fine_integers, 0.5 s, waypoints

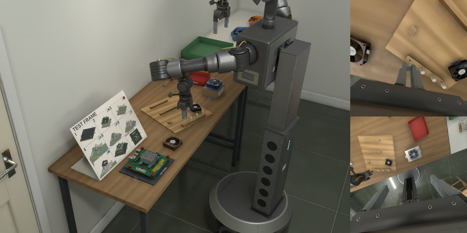R 377 -90 489, 0 0 -100, 0 -100 0, 110. L 363 280 79, 0 0 -100, 21 -98 0, 11. Base. Camera -740 1876 1400, 49 -67 -56, -80 -59 1
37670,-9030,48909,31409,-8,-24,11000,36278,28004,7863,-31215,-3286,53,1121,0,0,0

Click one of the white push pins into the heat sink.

37611,-9003,48934,31409,-10,-13,11000,33857,39672,12676,-29892,-9615,-8,676,2,0,-2
